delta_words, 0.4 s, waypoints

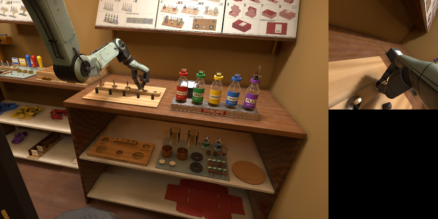R -119 375 1056, 5 100 2, 92 -5 38, 0, tips 19 43 148, 22 65 150, 8 53 82, -13 49 73. Base. Camera 439, 2 45 89, 100 -4 0

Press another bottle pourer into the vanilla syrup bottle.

R up 8t502513496i502488496m500501494r500502495 B500500500
